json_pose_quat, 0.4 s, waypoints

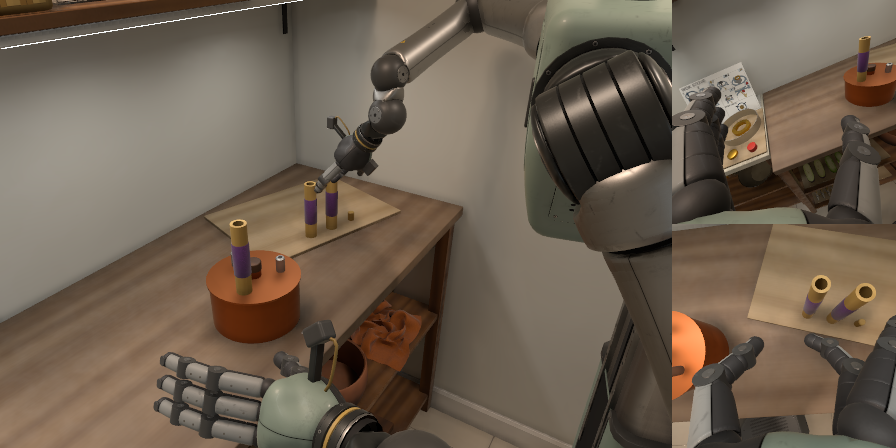R 534 -311 213, 60 -15 -79, -25 -97 0, 45, tips 0 -32 145, 23 103 129, 0 31 147, -23 102 129. L 391 378 307, 91 -38 -16, -41 -82 -39, 126, tips 0 76 145, 23 -74 147, 0 -74 147, -23 -74 147. Base. Camera 151 740 722, 29 -83 -48, -94 -33 1
{"right": {"position": [0.534, -0.311, 0.213], "rotation": [0.039, 0.938, -0.118, 0.322], "gripper": 0.045, "thumb": [0.000, -0.032, 0.145], "index": [0.023, 0.103, 0.129], "middle": [0.000, 0.031, 0.147], "ring": [-0.023, 0.102, 0.129]}, "left": {"position": [0.391, 0.378, 0.307], "rotation": [0.005, -0.700, 0.297, -0.650], "gripper": 0.126, "thumb": [0.000, 0.076, 0.145], "index": [0.023, -0.074, 0.147], "middle": [0.000, -0.074, 0.147], "ring": [-0.023, -0.074, 0.147]}, "base": [0.000, 0.000, 0.000]}

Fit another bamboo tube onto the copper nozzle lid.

{"right": {"position": [0.556, -0.446, 0.180], "rotation": [0.082, 0.913, -0.237, 0.323], "thumb": [0.000, -0.033, 0.145], "middle": [0.000, 0.030, 0.147]}, "left": {"position": [0.391, 0.377, 0.307]}}
